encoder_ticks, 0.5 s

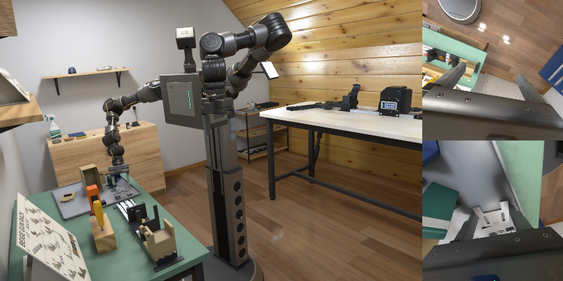R joints 65 62 -116 109 -23 -13 56, 388 -323 871, 17 38 -91, -91 41 0, 67. L joints -4 123 9 119 -75 30 127, 353 513 1282, 0 0 -100, 0 100 0, 110. Torso joints 898. Base. Camera 990 1221 1527, -62 -74 -27, -74 66 -9
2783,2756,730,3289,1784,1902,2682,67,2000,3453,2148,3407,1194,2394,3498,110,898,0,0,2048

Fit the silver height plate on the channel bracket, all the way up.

2875,2791,762,3393,1694,1916,2583,58,1999,3453,2148,3406,1195,2394,3497,110,898,0,0,2048
